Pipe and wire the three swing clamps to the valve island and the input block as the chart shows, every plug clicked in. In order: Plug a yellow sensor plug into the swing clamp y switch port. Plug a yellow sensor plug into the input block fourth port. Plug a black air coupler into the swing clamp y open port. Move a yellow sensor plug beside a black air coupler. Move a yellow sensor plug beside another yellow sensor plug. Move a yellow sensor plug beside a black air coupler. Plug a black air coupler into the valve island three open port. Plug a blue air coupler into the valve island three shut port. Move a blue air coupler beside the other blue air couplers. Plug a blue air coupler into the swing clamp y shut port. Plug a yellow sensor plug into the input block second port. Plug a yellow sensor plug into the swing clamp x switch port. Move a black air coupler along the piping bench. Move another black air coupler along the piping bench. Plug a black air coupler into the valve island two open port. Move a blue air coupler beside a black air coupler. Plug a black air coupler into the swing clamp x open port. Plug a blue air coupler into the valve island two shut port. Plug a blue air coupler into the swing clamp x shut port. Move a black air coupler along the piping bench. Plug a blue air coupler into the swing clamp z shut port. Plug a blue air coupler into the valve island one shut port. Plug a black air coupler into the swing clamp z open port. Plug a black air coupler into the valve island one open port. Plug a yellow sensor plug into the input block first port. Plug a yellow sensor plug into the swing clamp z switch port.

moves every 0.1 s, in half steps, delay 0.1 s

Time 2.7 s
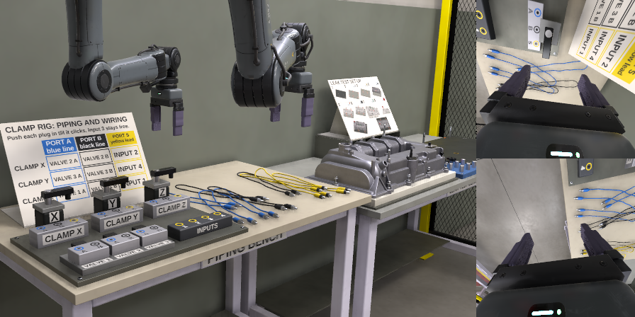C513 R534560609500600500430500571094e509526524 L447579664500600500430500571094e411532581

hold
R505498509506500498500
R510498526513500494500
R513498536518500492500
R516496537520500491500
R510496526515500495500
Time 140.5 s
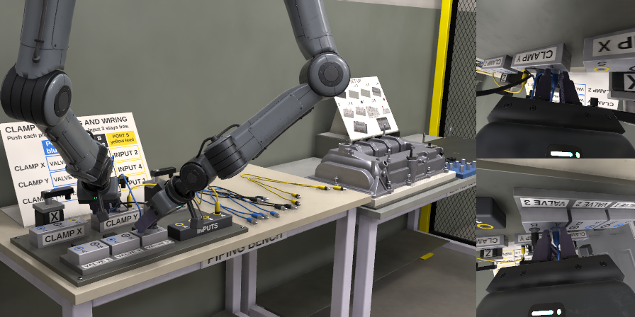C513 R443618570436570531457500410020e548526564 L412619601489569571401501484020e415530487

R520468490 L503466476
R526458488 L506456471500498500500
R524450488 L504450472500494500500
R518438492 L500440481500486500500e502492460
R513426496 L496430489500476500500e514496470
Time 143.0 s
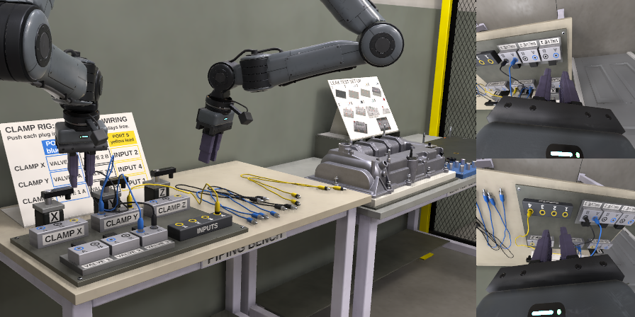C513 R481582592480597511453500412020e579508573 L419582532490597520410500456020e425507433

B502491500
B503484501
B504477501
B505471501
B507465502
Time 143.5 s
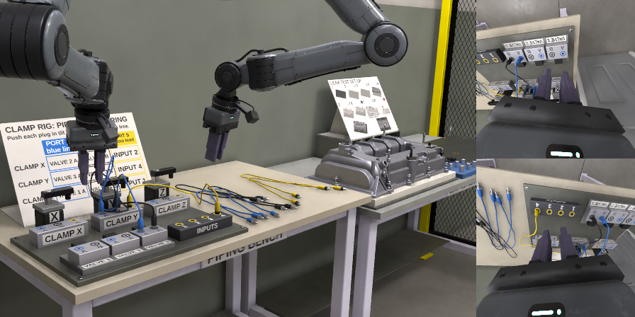C513 R486582599480597511453500412020e583508579 L424582538490597520410500456020e429507438

B508459502
B509454502
B510449502
B510445502
B511441502
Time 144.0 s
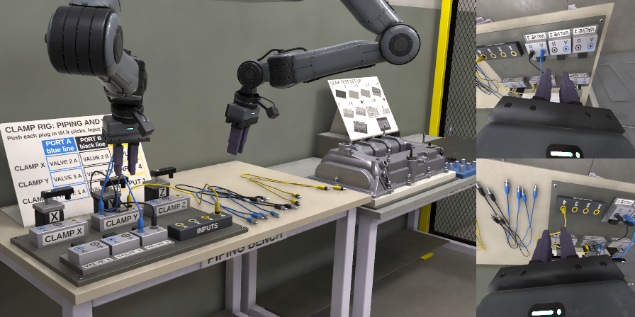C513 R500582620480597510454500411020e596508600 L438582559490597520411500455020e444507458

B512438503
B512436503
B513434503
B513432502
B513431502
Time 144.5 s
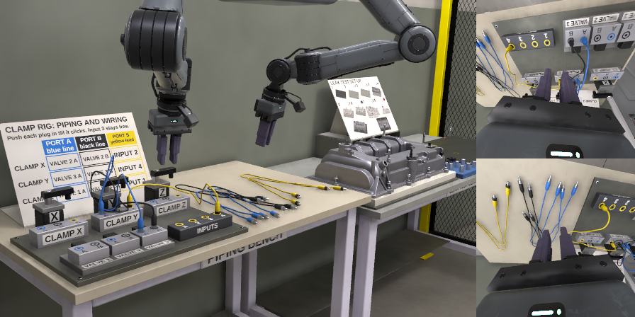C513 R520582650480597510455500411020e616508630 L459582589490597520411500454020e465507486

B513431503
B513431503
B513433503
B513435503
B512437503
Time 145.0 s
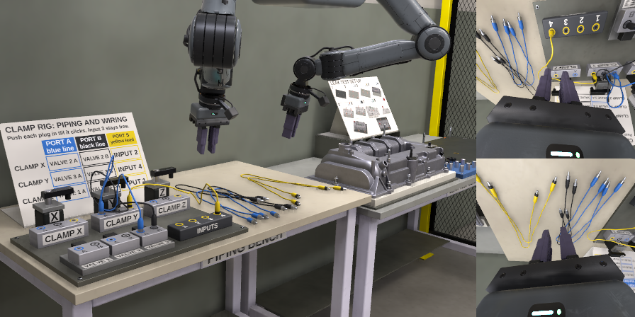C513 R541582682480597510456500410020e638508663 L481582620490597520412500453020e488507518

B511439502
B511443502
R500500500 B510448502
B509453502
B508457502
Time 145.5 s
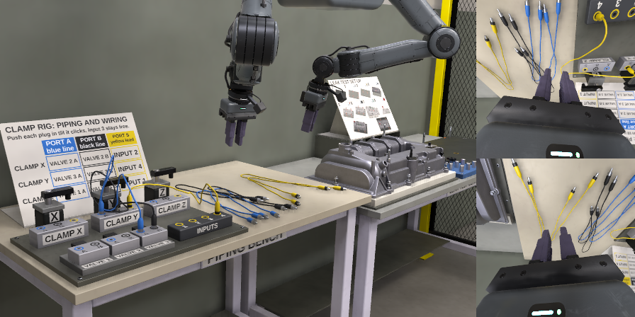C513 R558582710480597510457500410020e656508692 L499582647489597520412500452020e507507546

B507462502
B506468501
B505475501
B504482501
B502488501
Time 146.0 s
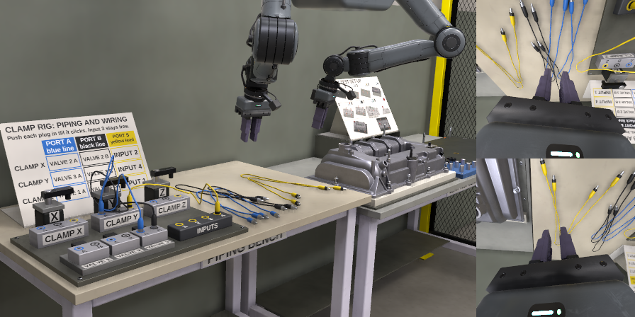C513 R568582725480597510457500410020e666508710 L509582662489597520412500452020e519507563

B501494500
hold
hold
hold
hold
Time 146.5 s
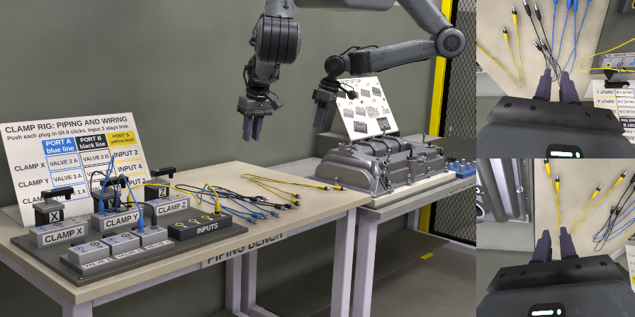C513 R569582727480597510457500410020e668508712 L510582664489597520412500452020e521507565

hold
R502512499498500494500
R504524499494500487500
R505538496490498480500
R508548493488498474500
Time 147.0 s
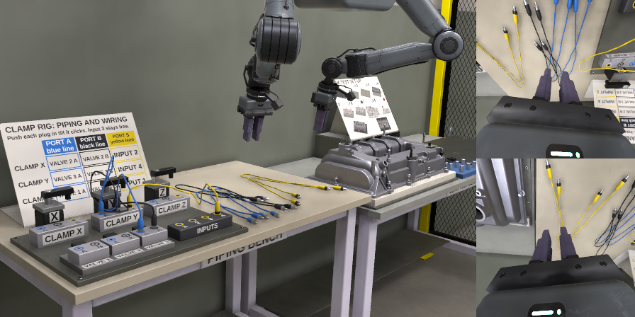C513 R570586727486599507457500410020e665510709 L510582664489597520412500452020e521507565

R508554493488498470500
R511554494488500468500
R511554494486498469500
R508554493484498469500
R509554495486498469500
